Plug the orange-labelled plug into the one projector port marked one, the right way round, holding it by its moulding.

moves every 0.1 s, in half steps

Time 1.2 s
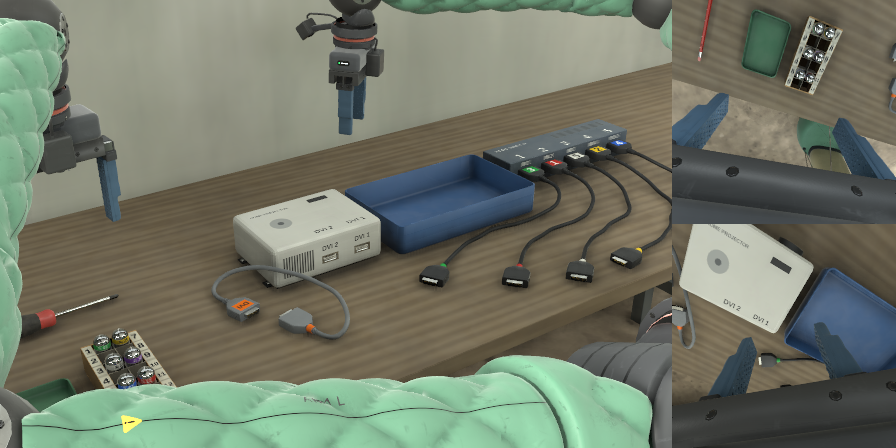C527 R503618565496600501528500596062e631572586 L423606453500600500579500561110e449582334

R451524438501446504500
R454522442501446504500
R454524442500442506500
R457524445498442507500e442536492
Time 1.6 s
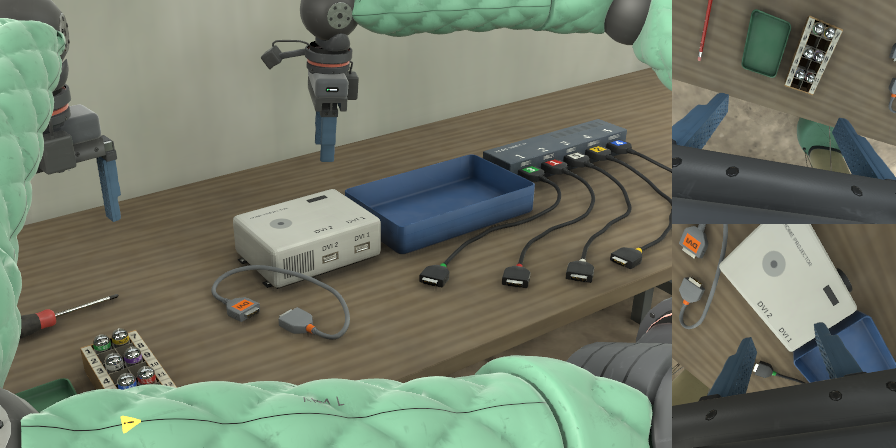C527 R491624551492600499481500598062e620577584 L423606453500600500579500561110e449582334

R460522448497442505500
R462520450499442504500
R464522449499440504500
R464522449497438505500e443540486
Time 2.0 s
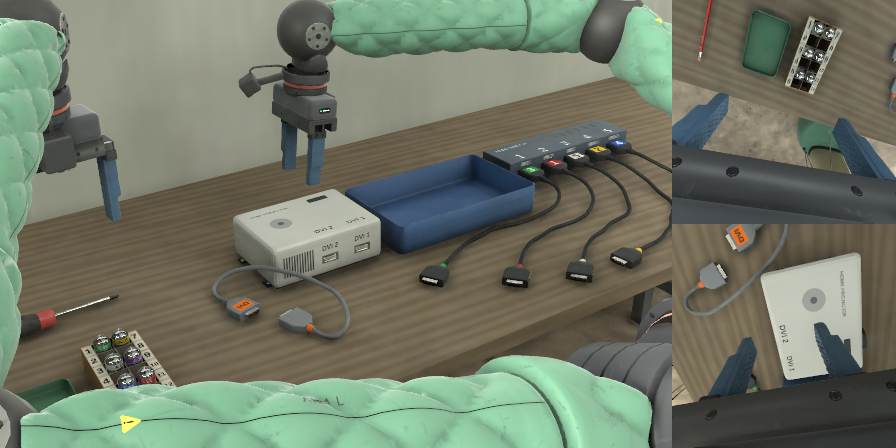C527 R483629540491599494441500580062e609584582 L423606453500600500579500561110e449582334

R465522453497440505500e442540484
R468522457497440505500e444540483
R471522458497438503500e444542481
R471524458495436503500e443542479
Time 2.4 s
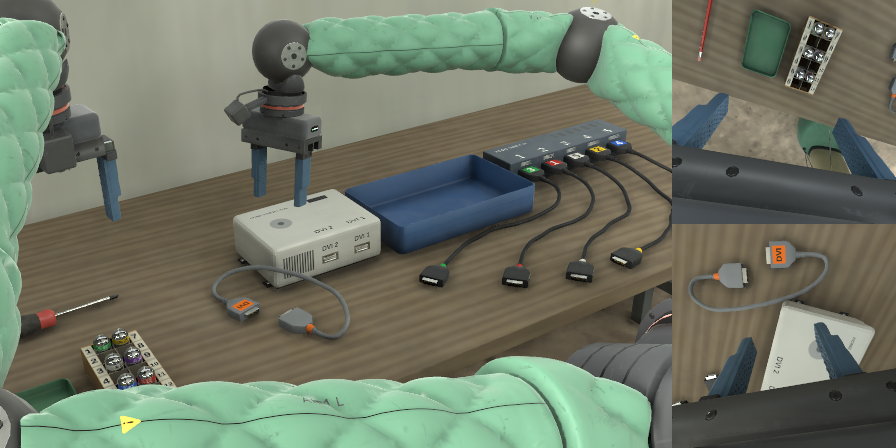C527 R476634532493599488414500551062e600591579 L423606453500600500579500561110e449582334

R473522459495438503500
R476522463496438501500
R476524463496436501500
R477526465496436501500e443538469
